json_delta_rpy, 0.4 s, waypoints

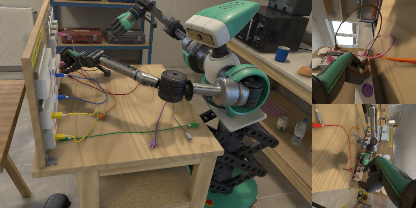R 553 -264 181, 66 -25 -71, 35 94 0, 18, tips 15 24 124, 15 70 125, 6 43 74, -10 40 66, -21 39 60. L 785 -158 63, 75 -18 -64, 1 97 -26, 0, tips 21 -39 123, 16 -59 125, 7 -45 63, -10 -43 56, -22 -42 51. Base. Camera 715 1016 569, -26 -83 -50, -96 25 9

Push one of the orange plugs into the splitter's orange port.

{"right": {"position": {"x": 1.6, "y": 0.6, "z": -0.8}, "rotation": {"roll": 0.0, "pitch": 0.1, "yaw": 0.0}, "grip": 0.19, "thumb": {"thumb_x": 0.1, "thumb_y": -0.2, "thumb_z": 0.0}, "index": {"index_x": -0.5, "index_y": -0.1, "index_z": 0.0}, "middle": {"middle_x": 0.1, "middle_y": -0.2, "middle_z": -0.6}, "ring": {"ring_x": 0.0, "ring_y": 0.0, "ring_z": 0.1}, "little": {"little_x": -0.4, "little_y": 0.0, "little_z": -0.7}}, "left": {"position": {"x": 15.2, "y": 9.8, "z": -6.6}, "rotation": {"roll": 0.2, "pitch": 0.0, "yaw": 0.6}, "thumb": {"thumb_x": -1.0, "thumb_y": -30.6, "thumb_z": -15.9}, "index": {"index_x": 7.3, "index_y": 33.8, "index_z": -18.3}, "middle": {"middle_x": -0.1, "middle_y": 0.6, "middle_z": 0.5}, "ring": {"ring_x": -0.4, "ring_y": 0.5, "ring_z": -0.2}, "little": {"little_x": 0.4, "little_y": 0.0, "little_z": -0.1}}, "base": {"forward": -0.4, "left": 0.0, "turn_left": 0.0}}
